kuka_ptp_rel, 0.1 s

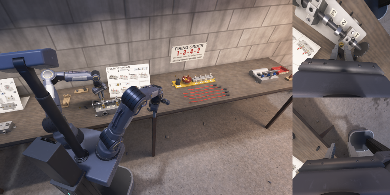R joints 29 11 9 105 -24 60 -100, 382 -387 185, 0 0 -100, -100 -1 0, 40. L joints 24 52 62 96 -63 80 -59, 475 119 149, 0 0 -100, -90 43 0, 19. Torso joints 575. Base. Camera -348 -550 1037, 70 22 -68, 28 -96 -2

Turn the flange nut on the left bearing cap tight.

R: PTP_REL {A1 0.01, A2 0.05, A3 -0.02, A4 0.05, A5 -0.03, A6 -0.10, A7 0.02}
L: PTP_REL {A1 0.41, A2 0.96, A3 1.11, A4 -0.06, A5 -0.99, A6 0.82, A7 -8.03}
